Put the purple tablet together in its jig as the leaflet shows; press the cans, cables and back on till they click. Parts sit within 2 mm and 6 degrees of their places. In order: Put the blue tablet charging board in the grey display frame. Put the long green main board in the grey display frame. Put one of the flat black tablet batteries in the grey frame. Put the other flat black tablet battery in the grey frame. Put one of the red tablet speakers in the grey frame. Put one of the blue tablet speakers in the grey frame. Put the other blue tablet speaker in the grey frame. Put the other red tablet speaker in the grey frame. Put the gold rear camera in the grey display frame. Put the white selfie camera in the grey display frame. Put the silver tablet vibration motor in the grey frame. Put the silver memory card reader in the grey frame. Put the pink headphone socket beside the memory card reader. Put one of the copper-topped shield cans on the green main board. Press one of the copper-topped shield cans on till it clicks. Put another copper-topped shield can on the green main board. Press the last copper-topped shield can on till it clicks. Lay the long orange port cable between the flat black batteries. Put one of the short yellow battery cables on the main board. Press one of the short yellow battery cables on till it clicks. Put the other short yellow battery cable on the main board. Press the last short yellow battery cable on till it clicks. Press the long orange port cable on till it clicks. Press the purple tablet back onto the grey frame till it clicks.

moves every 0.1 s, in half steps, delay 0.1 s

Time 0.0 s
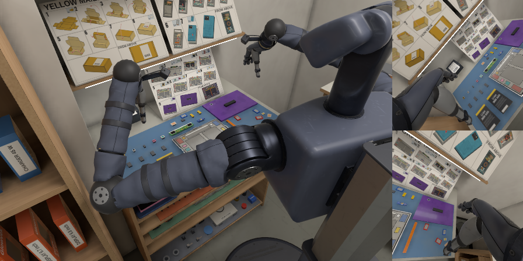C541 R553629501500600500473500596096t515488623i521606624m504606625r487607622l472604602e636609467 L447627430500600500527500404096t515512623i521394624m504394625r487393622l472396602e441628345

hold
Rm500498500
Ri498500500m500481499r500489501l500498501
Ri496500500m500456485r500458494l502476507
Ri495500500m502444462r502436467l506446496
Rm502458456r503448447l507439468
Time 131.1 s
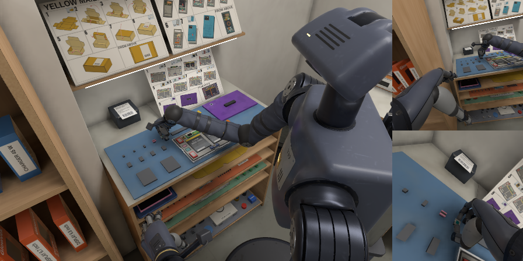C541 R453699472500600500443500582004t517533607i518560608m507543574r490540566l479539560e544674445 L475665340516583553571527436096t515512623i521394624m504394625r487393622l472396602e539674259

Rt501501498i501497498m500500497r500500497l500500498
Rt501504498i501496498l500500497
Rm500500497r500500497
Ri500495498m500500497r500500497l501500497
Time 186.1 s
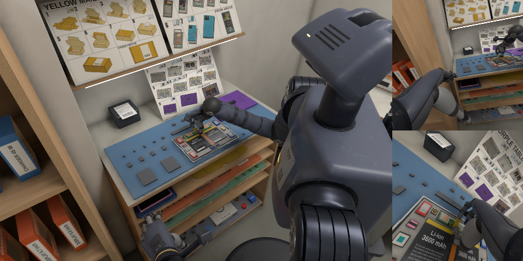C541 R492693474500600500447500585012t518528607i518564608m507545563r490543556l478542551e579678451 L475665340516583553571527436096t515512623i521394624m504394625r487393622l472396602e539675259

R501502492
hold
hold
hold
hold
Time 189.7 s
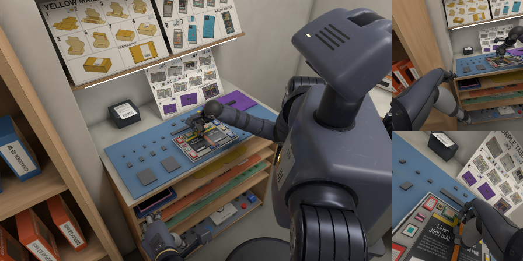C541 R492694472500600500446500584007t517531607i518562608m507543574r490540566l479539559e580678450 L475665340516583553571527436096t515512623i521394624m504394625r487393622l472396602e539675259

Rt501502500i501495500
Rt501503500i501495500
Rt500504500i501495500
Ri501495500
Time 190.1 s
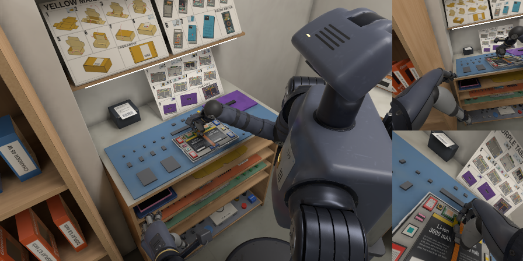C541 R492694472500600500446500584001t518534607i519555608m507543574r490540566l479539559e580678450 L475665340516583553571527436096t515512623i521394624m504394625r487393622l472396602e539675259

Rt499503500i500496500
Rt500503499
Rt500503499
R500502502t500505500
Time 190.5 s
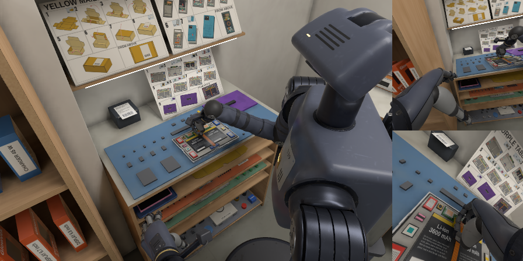C541 R492694472500600500446500584000t517537607i519551608m507543574r490540566l479539559e580678450 L475665340516583553571527436096t515512623i521394624m504394625r487393622l472396602e539675259

R500506502
R500512500t500505500e506498502
R500514498t501502498i501497498r500500499l500500499e508498501
R502518498t501504497i501495497m500500497r500500497l500501498
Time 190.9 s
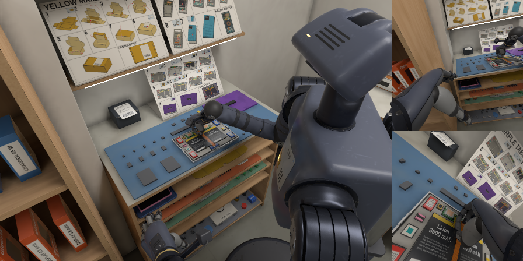C541 R492695472500600500446500584000t517540607i519552608m507543574r490540566l479539559e581678451 L475665340516583553571528436096t515512623i521394624m504394625r487393622l472396602e539674259

R502524500t501506496i501493496l501500497
R500526500t501506497m500500497r500500497l501501497
R502528498m500500497r500500497
R502528498m500500497r500500497l501501498
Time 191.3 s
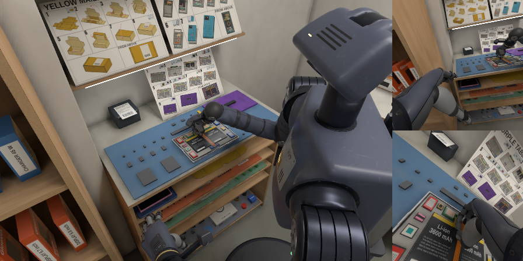C541 R492696472499600501446499584000t517540605i519551606m507543571r490540563l479539557e581678450 L475665340516583554571528436096t515512623i521394624m504394625r487393622l472396602e539674259

Rm500500497r500500497l500500498
Rm500500497r500500497l500500498
hold
Rm500500497r500501498l500501498
hold
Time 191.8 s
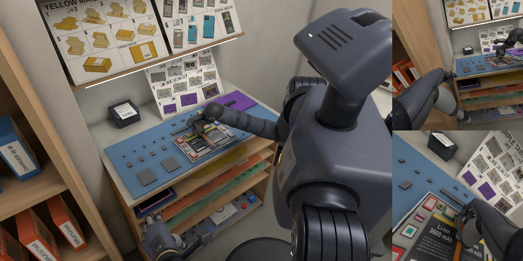C541 R492696472498600501446498584000t517540605i520551606m507544566r490540558l479540553e582678450 L476665340516583554571528436096t515512623i521394624m504394625r487393622l472396602e539674259

R502526498
R502520498m500501498r499501499l500501499
R502512498i501495499
R502504498t501501500i500501500m499500501r500500501l500500501
R502496502t500491501i498511501m499499507l500500503
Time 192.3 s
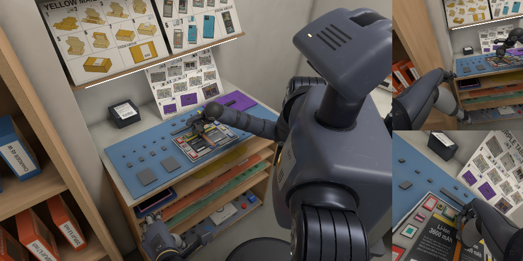C541 R492696472499600500446499584000t517540605i520551606m507544563r490542557l478541552e581678450 L475666340516583553571528436096t515512623i521394624m504394625r487393622l472396602e539674259

R504486526t500486501i498518501m500498508r500499506l501498507
R506476554t500486502i498516501m500500506l500499504
R509478578500498500500t500490502
R510482594t499495500m500501504r500500502l500500502
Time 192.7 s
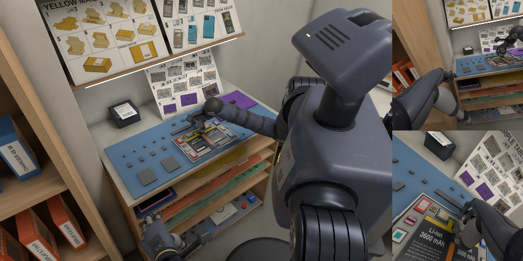C541 R493693478500600500446500584011t517529606i518567607m506543571r490540562l479540557e581676453 L475665340516583553571527436096t515512623i521394624m504394625r487393622l472396602e539674259

R513490597500498500500r500500502
R513496597502498500500t500500499r500500502
R513504597502498500500r500500502e510472533
R510510594500498502500l501499501
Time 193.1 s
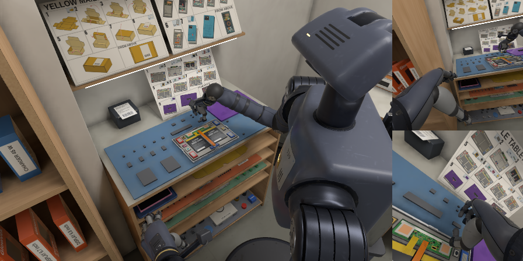C541 R496691502501600500444501583017t517524606i517569607m506544575r490540565l478540559e583669463 L475665340516583553571527436096t515512623i521394624m504394625r487393622l472396602e539674259

R509512578500498502500
R508510558
R504506536
R501502518502500500500
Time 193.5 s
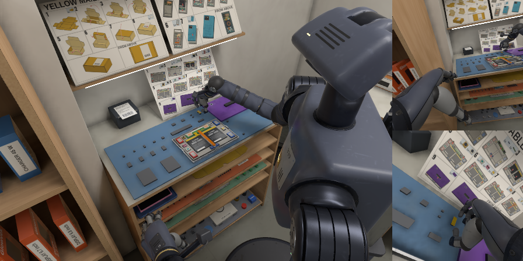C541 R497693517500600499443501582017t517524606i517569607m506544575r490540566l479539560e583666467 L475665340516583553571527436096t515512623i521394624m504394625r487393622l472396602e539674259

R500502506
hold
hold
hold
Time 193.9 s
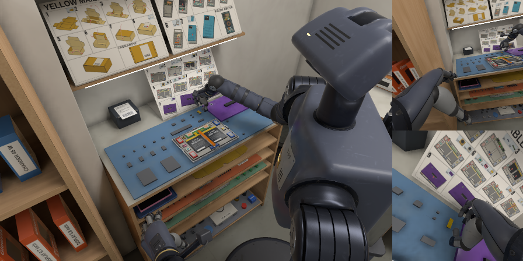C541 R497693519500600500443500582017t517524606i517569607m506544575r490540566l479539560e583666467 L475665340516583553571527436096t515512623i521394624m504394625r487393622l472396602e539674259

hold
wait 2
R494512494
R487524491
R490524495
